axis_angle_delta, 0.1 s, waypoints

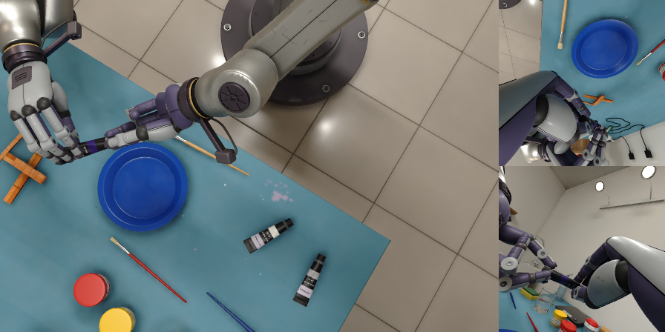R 766 30 938, 36 79 -50, 35 38 86, 3, tips 17 39 137, 23 58 138, 6 58 138, -12 56 134. L 714 73 935, 85 -53 -6, 23 27 94, 7, tips 17 -38 136, 23 -62 138, 5 -61 137, -11 -29 83. Camera 716 344 1683, -13 -10 -99, -61 79 0

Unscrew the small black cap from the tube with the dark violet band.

right position: -0.1 -0.1 0.0; gripper: 0.0; thumb: 0.4 2.6 -1.0; index: -0.1 -1.9 -0.8; middle: 0.0 -0.3 -0.2; ring: 0.0 -0.2 -0.1
left position: 0.1 -0.1 0.1; rotation: -0.88 0.42 0.22 2.3; gripper: 0.0; thumb: 0.1 -1.6 -0.5; index: -0.1 1.0 -0.4; middle: 0.0 0.9 -0.4; ring: 0.0 0.1 -0.4
